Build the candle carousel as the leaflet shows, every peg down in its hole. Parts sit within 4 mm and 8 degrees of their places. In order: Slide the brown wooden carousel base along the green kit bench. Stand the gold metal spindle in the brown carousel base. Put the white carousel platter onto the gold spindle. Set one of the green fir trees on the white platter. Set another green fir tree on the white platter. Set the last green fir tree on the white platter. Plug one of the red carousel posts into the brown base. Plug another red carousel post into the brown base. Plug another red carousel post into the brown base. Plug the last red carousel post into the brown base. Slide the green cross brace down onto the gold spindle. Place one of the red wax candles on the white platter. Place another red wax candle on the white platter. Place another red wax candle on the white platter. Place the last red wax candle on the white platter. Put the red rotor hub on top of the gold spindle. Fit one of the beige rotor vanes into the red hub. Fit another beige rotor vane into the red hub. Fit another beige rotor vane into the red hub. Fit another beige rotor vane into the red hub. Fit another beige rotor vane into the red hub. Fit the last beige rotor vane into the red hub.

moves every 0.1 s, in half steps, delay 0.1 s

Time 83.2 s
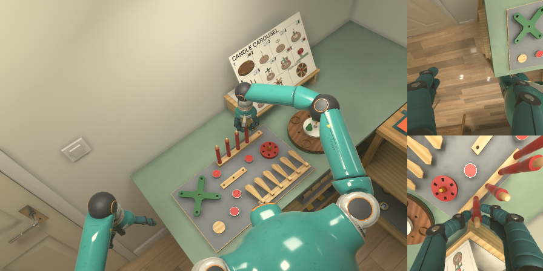C555 R508782453500600500401500514012t500486646i512515648m488516648e569710413 L407743329500600500593500537126t500575645i512426647m488426647e402710259

Rt500502499i500496499m500493498
Rt500504499m500491497
Rt500505499m500491497
Rt500507498m500491497
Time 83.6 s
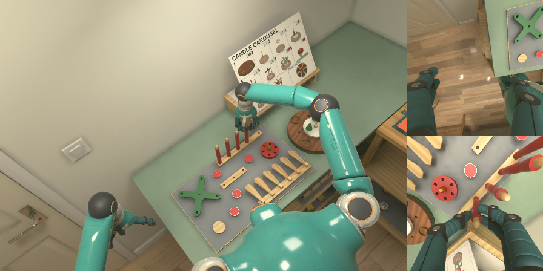C555 R508782453500600500401500514010t500486646i512512647m488513647e569710413 L407743329500600500593500537126t500575645i512426647m488426647e402710259

Rt500508497
Rt500509496i500498499
hold
hold
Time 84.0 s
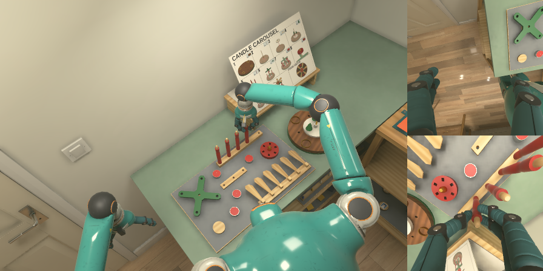C555 R508781453500600500401500514008t500487646i512512647m488513647e569710413 L407743329500600500593500537126t500575645i512426647m488426647e402710259

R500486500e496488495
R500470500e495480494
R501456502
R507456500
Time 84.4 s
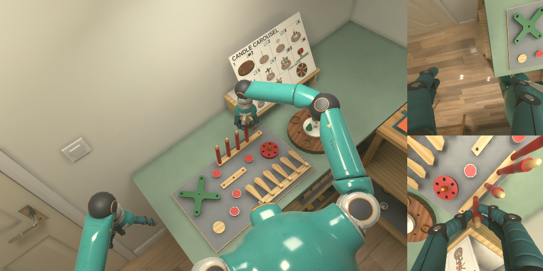C555 R509776453500600500401500514008t500488645i512512647m488514648e569707412 L407743329500600500593500537126t500575645i512426647m488426647e402710259

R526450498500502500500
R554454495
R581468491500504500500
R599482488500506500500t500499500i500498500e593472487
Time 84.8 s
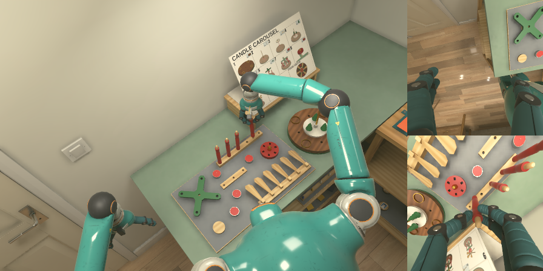C555 R519767452499600500401499516008t500488645i512513647m488513648e580701410 L407743329500600500593500537126t500575645i512426647m488426647e402710259

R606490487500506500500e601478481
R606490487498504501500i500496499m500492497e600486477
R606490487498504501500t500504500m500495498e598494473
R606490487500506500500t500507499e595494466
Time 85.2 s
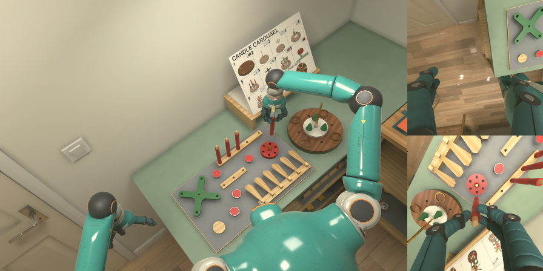C555 R542765449498600501402498519010t500484646i512511647m488511647e602697405 L407743329500600500593500537126t500575645i512426647m488426647e402710259

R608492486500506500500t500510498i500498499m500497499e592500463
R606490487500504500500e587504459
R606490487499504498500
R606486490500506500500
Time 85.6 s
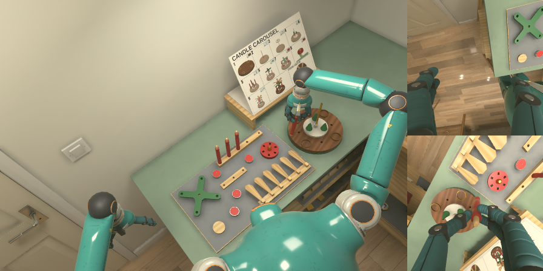C555 R565763446498600501403498523009t500487647i512512647m488513647e621698397 L407743329500600500593500537126t500575645i512426647m488426647e402710259

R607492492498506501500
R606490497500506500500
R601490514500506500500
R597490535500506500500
